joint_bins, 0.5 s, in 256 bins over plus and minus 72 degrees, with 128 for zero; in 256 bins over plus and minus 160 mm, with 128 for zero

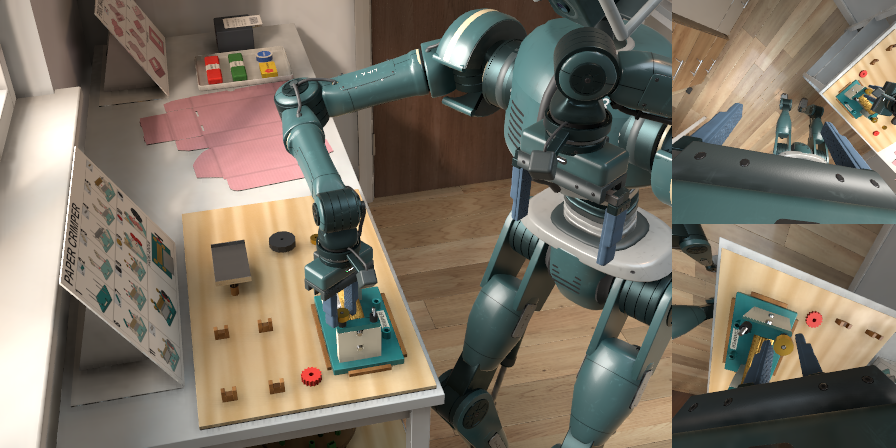R joints 73 40 -86 105 -105 87 -28, 436 -154 127, 0 -1 -100, 100 5 0, 32. L joints 138 44 -107 96 -55 104 -129, 405 218 478, 0 0 -100, 0 -100 0, 110. Torso joints 415. Base. Camera 1103 657 1065, -51 -63 -58, -75 66 -4

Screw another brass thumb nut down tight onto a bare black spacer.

133 128 122 128 130 124 26 75 128 128 128 128 128 128 128 255 128 128 128 128
